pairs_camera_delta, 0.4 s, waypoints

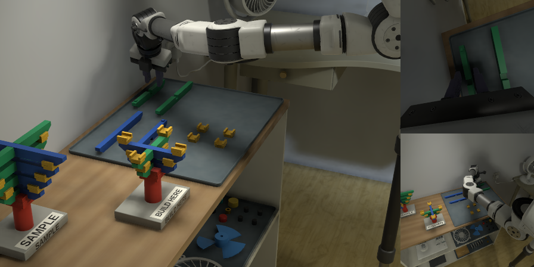R -137 -157 1965, 3 63 78, 91 30 -28, 28. Base. Camera 814, 1 -89 -46

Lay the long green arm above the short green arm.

position x=-4 y=+22 z=+13 rotation rx=+0.3 ry=-0.2 rz=+1.1
